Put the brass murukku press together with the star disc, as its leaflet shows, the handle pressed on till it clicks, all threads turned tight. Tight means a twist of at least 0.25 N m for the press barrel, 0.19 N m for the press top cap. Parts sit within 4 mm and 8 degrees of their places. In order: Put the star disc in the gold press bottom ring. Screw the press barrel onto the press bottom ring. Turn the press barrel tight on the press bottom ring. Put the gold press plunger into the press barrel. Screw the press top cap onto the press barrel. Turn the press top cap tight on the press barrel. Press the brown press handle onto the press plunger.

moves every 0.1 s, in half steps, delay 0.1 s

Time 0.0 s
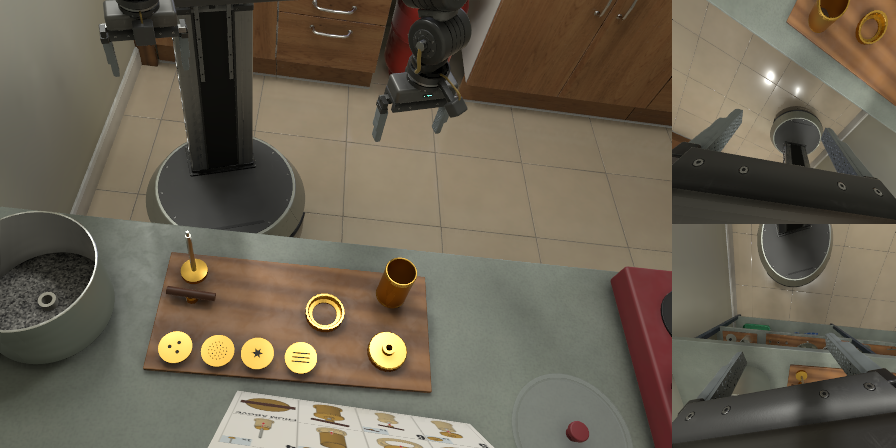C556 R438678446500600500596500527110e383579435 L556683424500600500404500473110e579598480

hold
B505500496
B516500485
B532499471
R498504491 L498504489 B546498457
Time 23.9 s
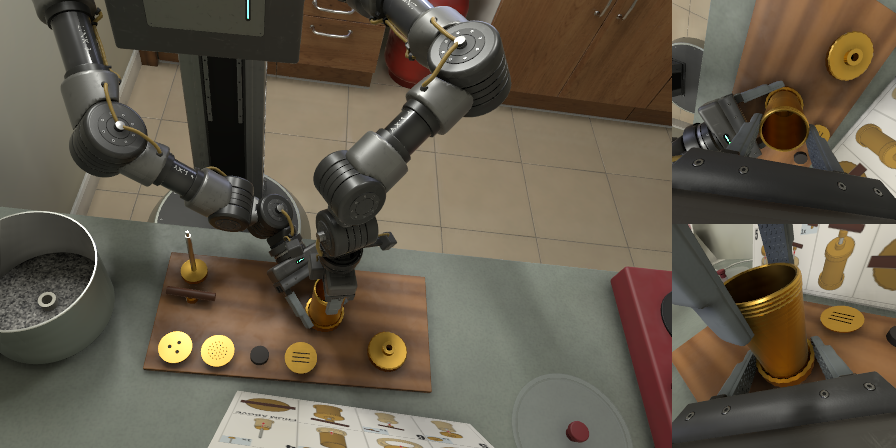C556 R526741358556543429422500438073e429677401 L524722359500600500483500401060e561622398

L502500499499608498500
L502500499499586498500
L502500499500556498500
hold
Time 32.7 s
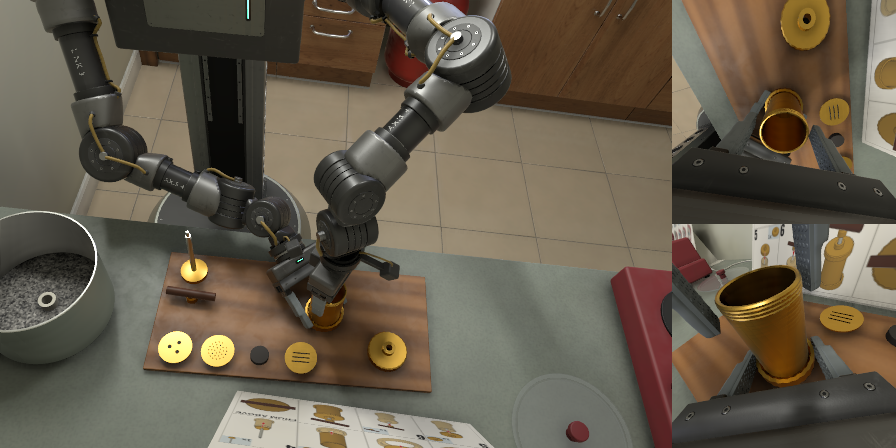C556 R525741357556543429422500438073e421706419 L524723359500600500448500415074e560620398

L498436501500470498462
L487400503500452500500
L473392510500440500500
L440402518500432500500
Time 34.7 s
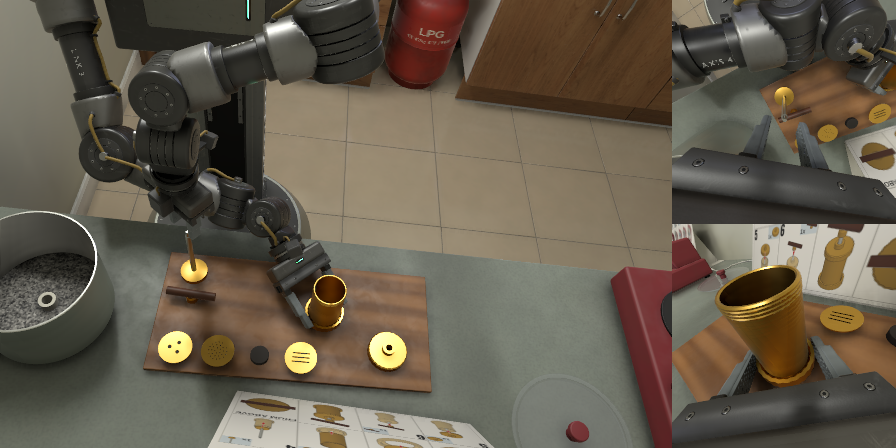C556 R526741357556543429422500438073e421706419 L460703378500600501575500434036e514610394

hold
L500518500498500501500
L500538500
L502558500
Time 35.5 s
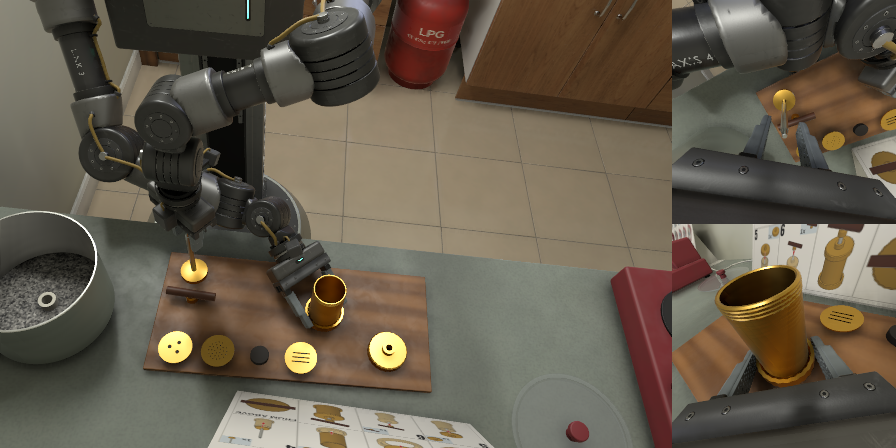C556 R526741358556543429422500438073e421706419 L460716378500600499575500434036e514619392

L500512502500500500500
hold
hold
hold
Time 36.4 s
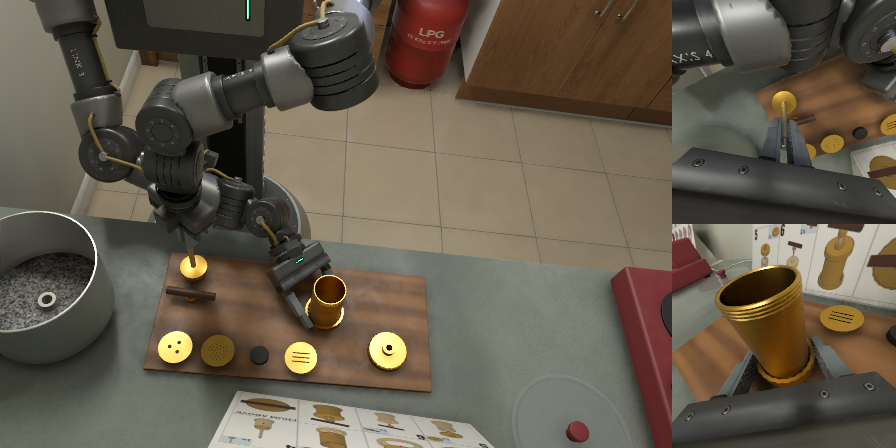C556 R526741357556543429422500438073e421706419 L460708378500600499583500444010e515614393

L519370496500452500500e528408529
L539376491500450500500e540404537
L571394480500450500500e564418534
L598412470500450500500e580430536
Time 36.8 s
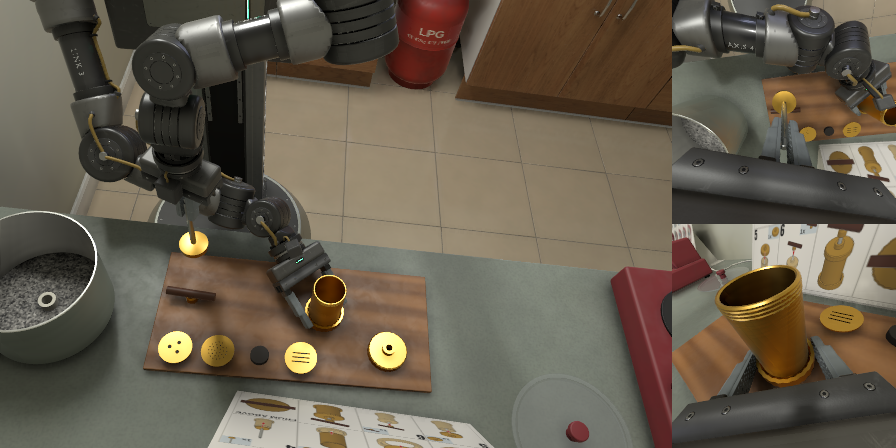C556 R525741357556543429422500438073e421706419 L465687377500600499595500469010e523598399

L620436463500452500500e593446533
L629450461500450500500e598464530
L631460462500450500500e594476529
L631462460500450500500e584472535
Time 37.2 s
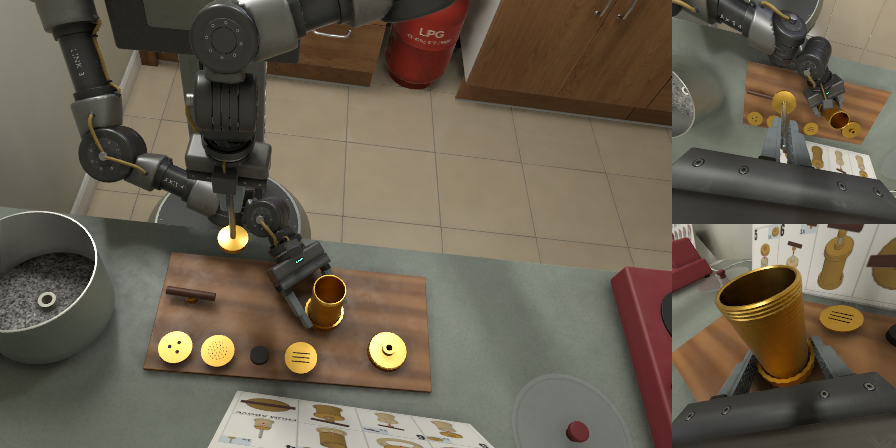C556 R525741358556543429422500438073e421706419 L490674369499600499600501505010e541590404

L631462460500452500500e575476537
L631468460500452500500e569488529
L618498465500450500500e564510516
L598530470500452500500
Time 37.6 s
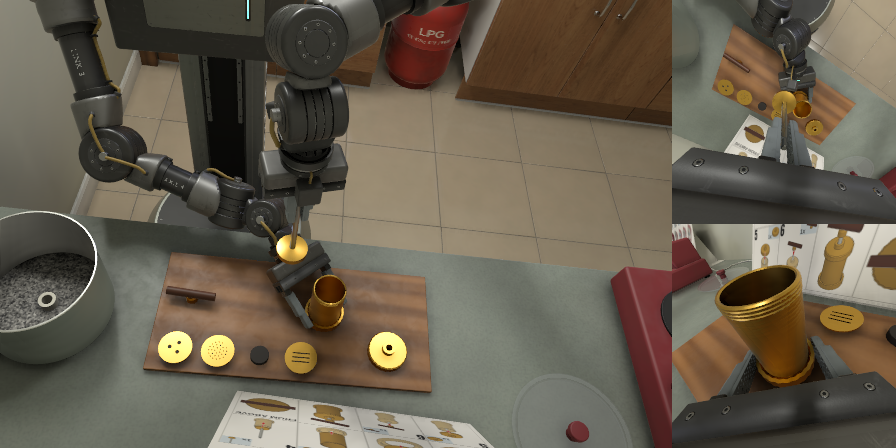C556 R526741358556543429422500438073e421706419 L515669362499600499593501537010e554588410

L564566481500460498500
L536582488500470498500
L511584497500482500500
L502566500
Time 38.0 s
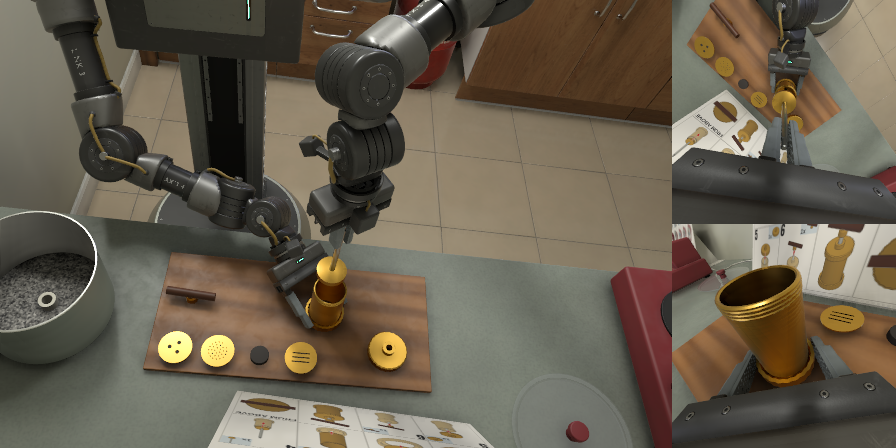C556 R526741358556543429422500438073e421706419 L524681359500600500583500555010e561597407

L498540501
hold
hold
hold
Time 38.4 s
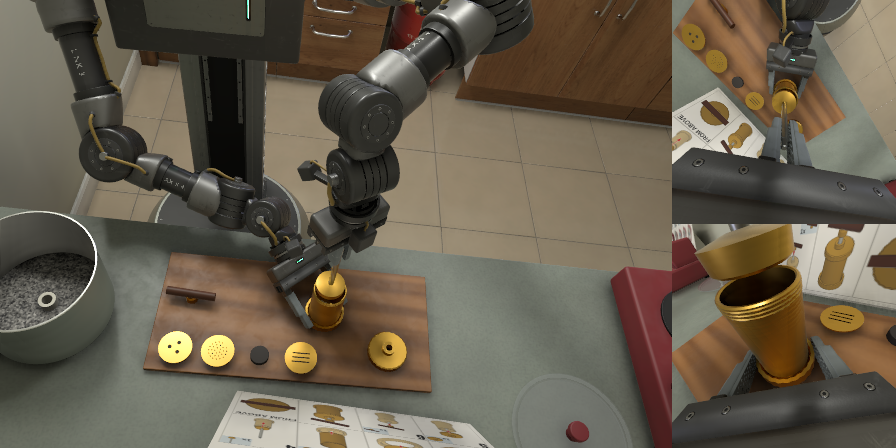C556 R526741358556543429422500438073e421706419 L524689359499600499582501557010e562601405

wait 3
L498496501
hold
hold
L500498502
hold
hold
L502506500500500498500
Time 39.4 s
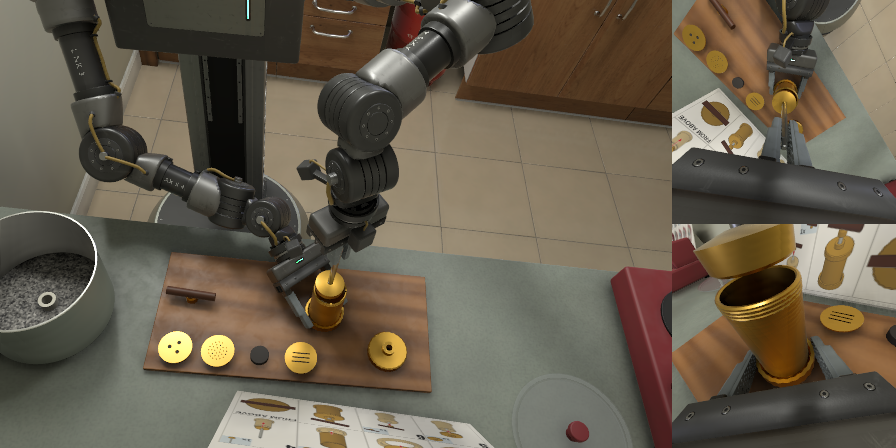C556 R526741358556543429422500438073e421706419 L524688359499600499583501556010e562601406

L506516501
L506524501
L502530500
L500542500
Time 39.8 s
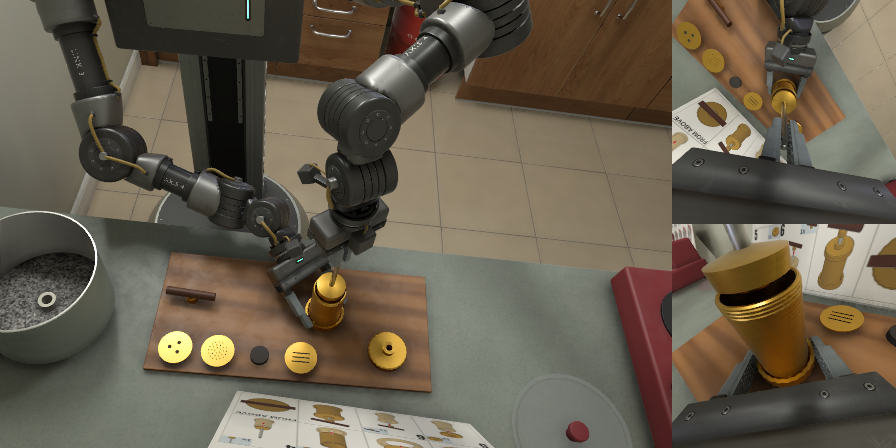C556 R526741358556543429422500438073e421706419 L525693359500600500583500556010e562603404

L500558500
L500572500e498540483
L500578500
L500576500
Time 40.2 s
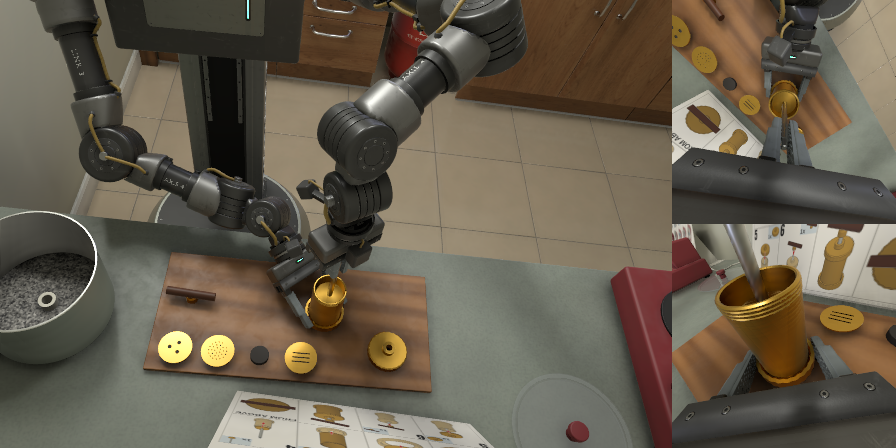C556 R526741358556543429422500438073e421706419 L525706359500600500583500556010e562610401

L502566500
L502548500
L501528502499500498500
L500512502
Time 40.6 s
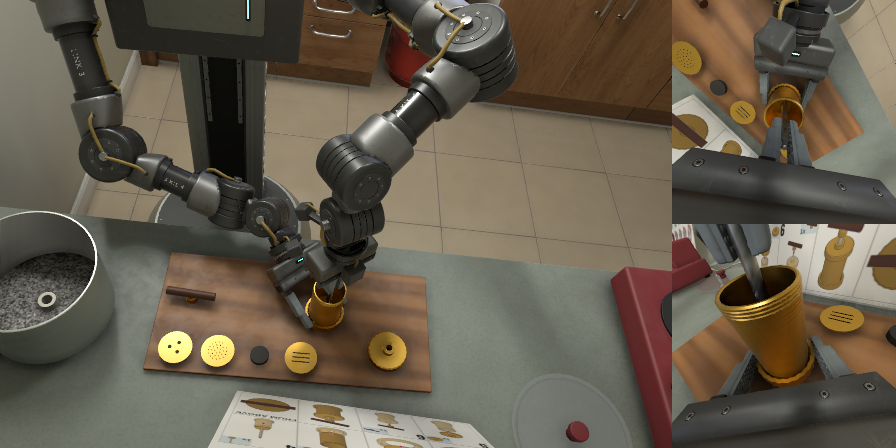C556 R526741357556543429422500438073e421706419 L525715359499600500583500556010e562617399

hold
hold
hold
L500498500500500500521
hold
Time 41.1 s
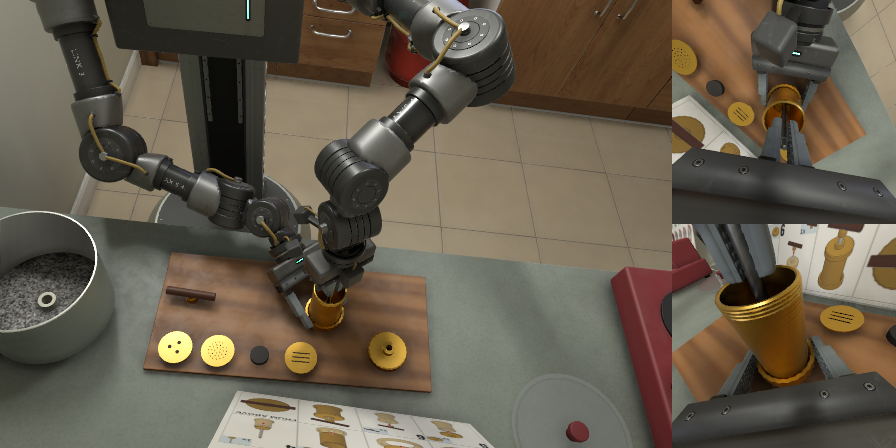C556 R526741357556543429422500438073e421706419 L525717359500600500583500556010e562618399

hold
hold
L500500502
hold
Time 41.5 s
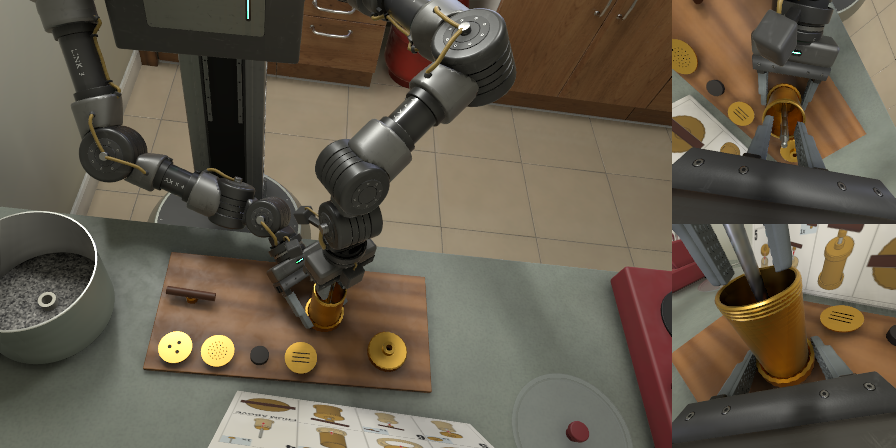C556 R526741357556543429422500438073e421706419 L525716359500600500583500556031e562618399

L500484502
L500452502
L500416498500488500500
L505390497500470500500e504436524
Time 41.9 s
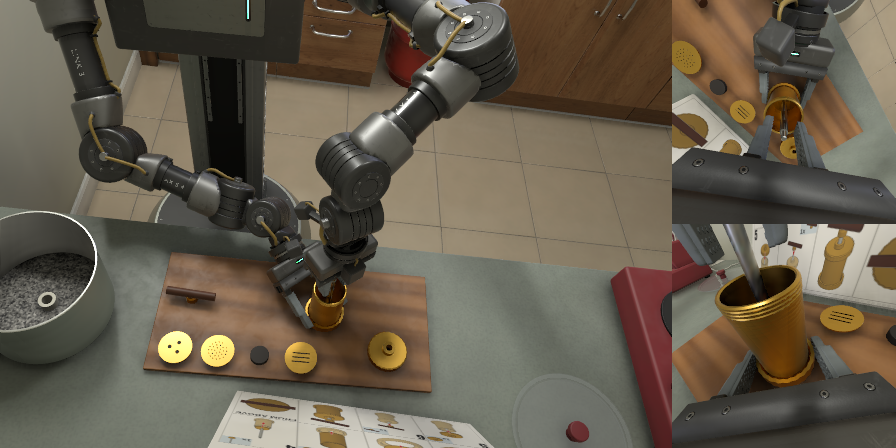C556 R526741357556543429422500438073e421706419 L525709359500600499582500558031e562613401

L527406484500446500540e509450523
L560452465500424500540e517484514
L587512449502408500540e521530499
L594560443501402502540e519560488
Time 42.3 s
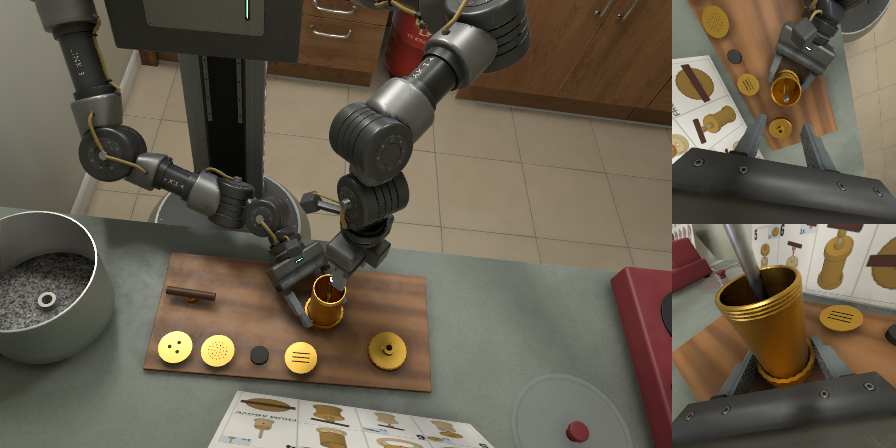C556 R525741358556543429422500438073e421706419 L536699352500600500541500591071e565609403

L592586444500402500529
L584598451498402500500
L568598459499412498500
L548598471498428500500
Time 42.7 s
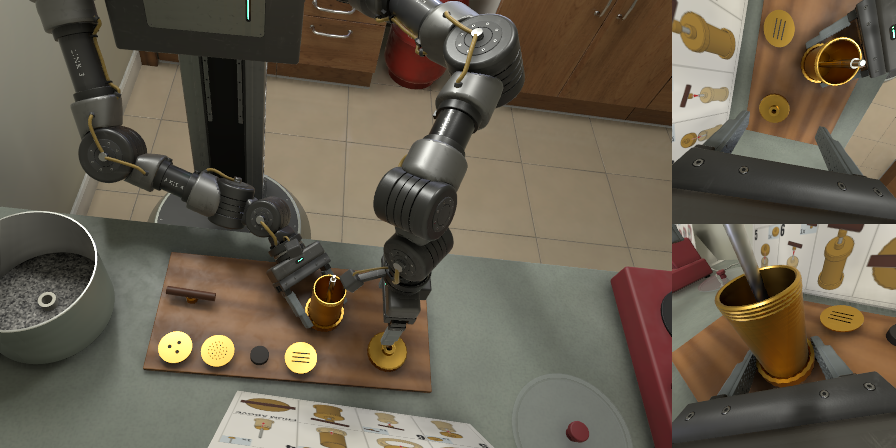C556 R525741358556543429422500438073e421706419 L551717343500600500482500598092e567624400

L527592482498452500500
L513578491498476500500
L503554497
hold
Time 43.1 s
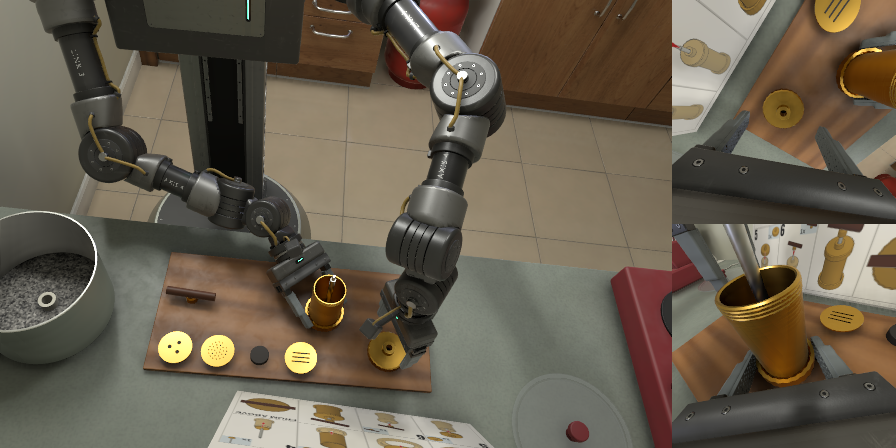C556 R526741358556543429422500438073e421706419 L554730341500600500466500594092e565636398

hold
hold
L500500500
L500504500
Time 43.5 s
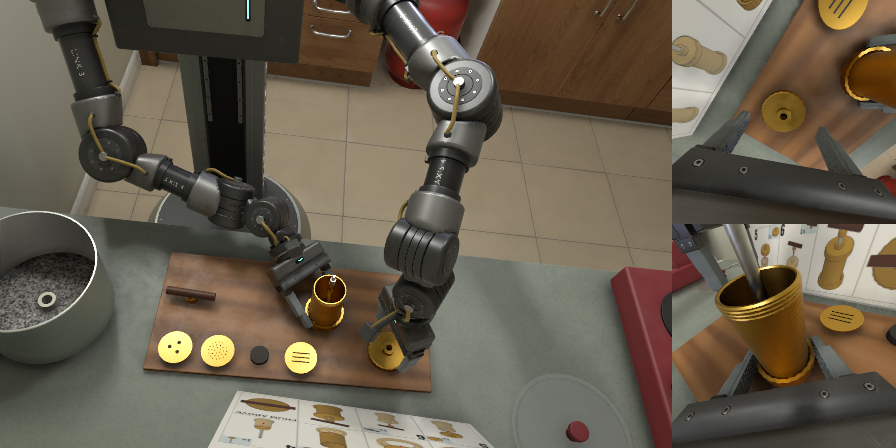C556 R526741358556543429422500438073e421706419 L554731341500600499466501594092e565637398

L500526500
L500548500
L500564500502500499500
L500560500502500500460
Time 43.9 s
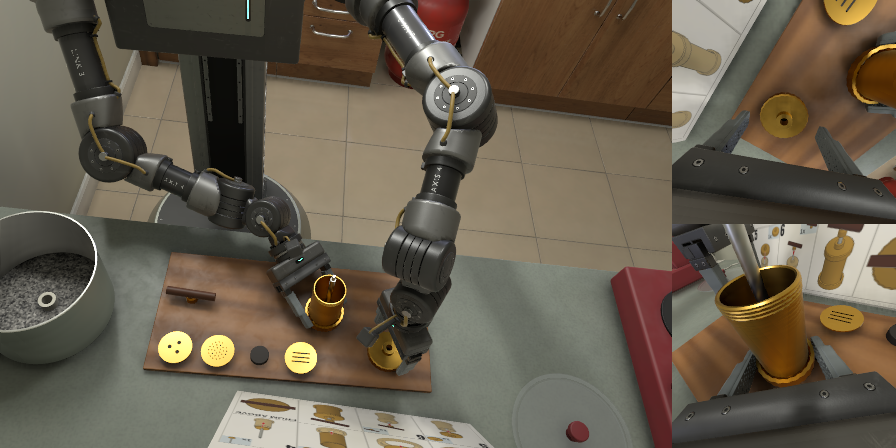C556 R526741358556543429422500438073e421706419 L554738341500600500466500594092e563642397

L498538500500500500460
L500516502498500500460
L498500500498500500460
L500498500500500500460
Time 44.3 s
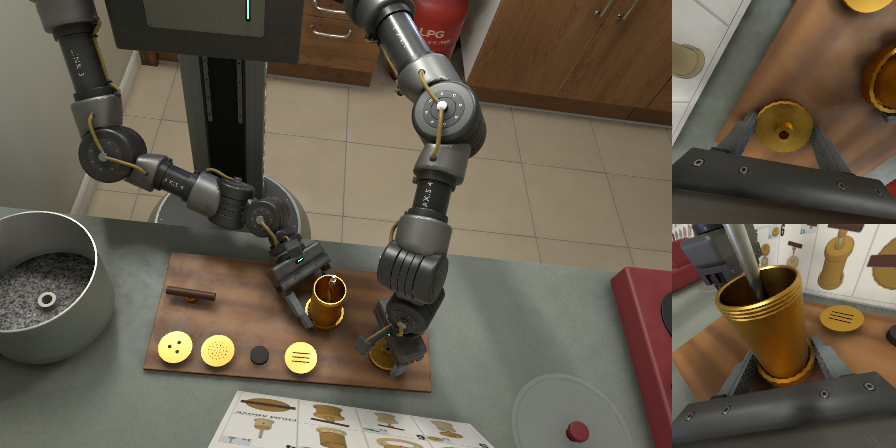C556 R525741358556543429422500438073e421706419 L554743341500600500466500594074e562646396

L500500500500500500490
L500494500500498500490
L500472502500484500490
L500442500500468500500
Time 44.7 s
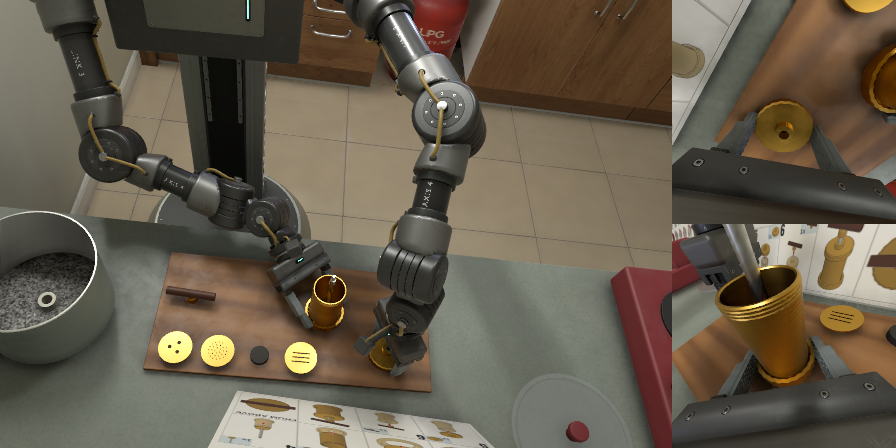C556 R526741358556543429422500438073e421706419 L554742341500600500463500593074e562645396

L498410501500448500500e519444507
L495392505500436500500e522434510
L483384510500428500500e521430513
L471386520500426500500e517428514
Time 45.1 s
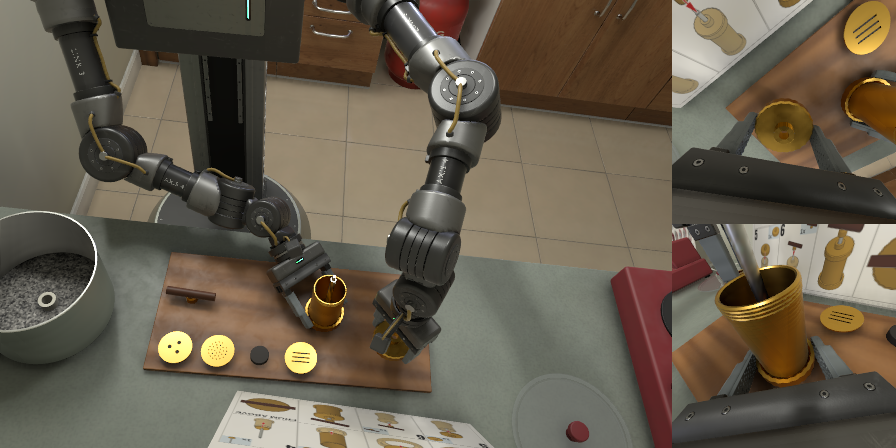C556 R526741357556543429422500438073e421706419 L553724342500600499431501572074e566634398

L449396531502426500500e507420514
L432404543502424500500e501414515
L414422555502424500500e496422516
L407434560500426500500e492432515
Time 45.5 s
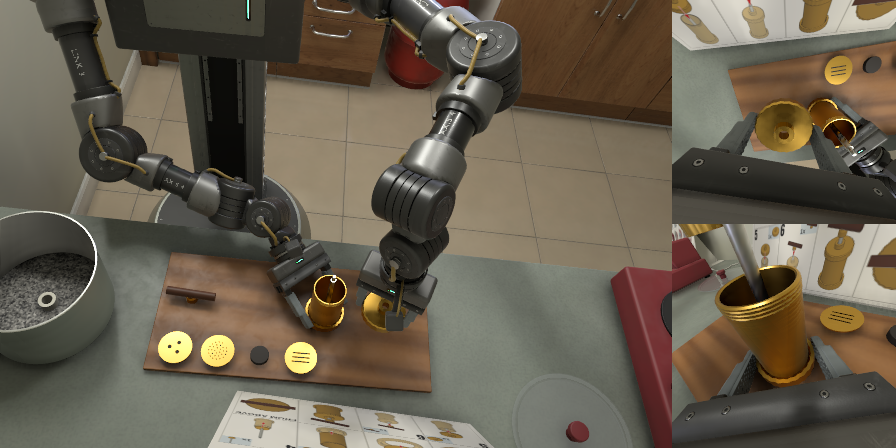C556 R526741357556543429422500438073e422706419 L539704350501600499403501525074e568619401

L405446561500438500500e484444508
L412458557502452500500e481460504
L437492540501472502500e484488496
L466520521
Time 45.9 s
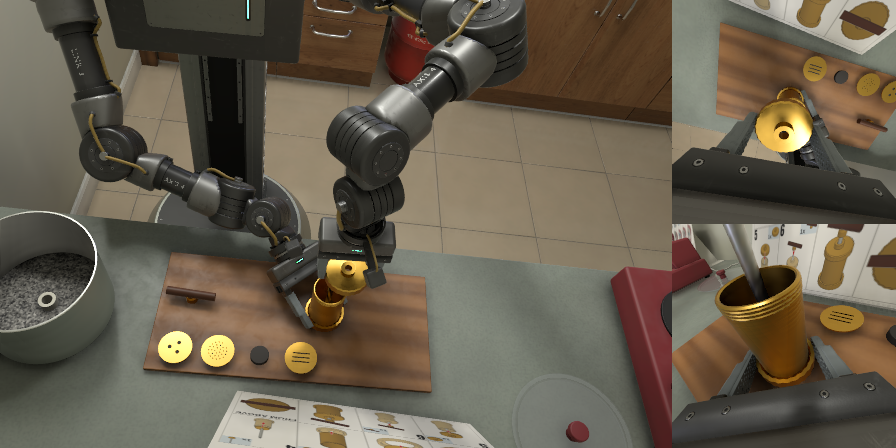C556 R526741358556543429422500438073e422706419 L526698358501600499400501497074e565611402

L490528508
hold
L500502502500500500500
hold
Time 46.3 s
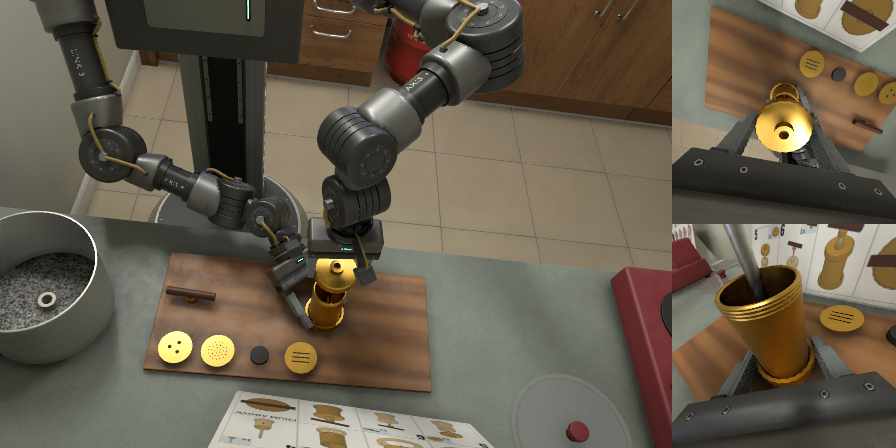C556 R526741358556543429422500438073e421706419 L524702359500600500400500496074e565613402

hold
hold
L499506498
L499516498
L499524498
